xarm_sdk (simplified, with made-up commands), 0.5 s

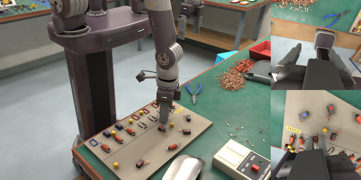R 438 -102 27, 0 0 -100, 54 -84 0, 19. L 288 216 202, -1 0 -100, 0 -100 0, 94. Base. Camera 819 -596 526, -61 58 -54, 69 72 -1
right.set_servo_cartesian([438.4, -101.6, 27.2, -179.8, 0.0, 32.7])
right.set_gripper_position(170)
left.set_servo_cartesian([288.2, 215.6, 201.9, 179.8, 0.4, 0.0])
left.set_gripper_position(850)
base.move(0.0, 0.0, 0.0)

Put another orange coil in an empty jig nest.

right.set_servo_cartesian([438.7, -101.9, 27.2, -179.8, 0.0, 32.7])
right.set_gripper_position(91)
left.set_servo_cartesian([288.5, 215.9, 201.7, 179.8, 0.4, 0.0])
base.move(0.1, -0.1, 0.0)
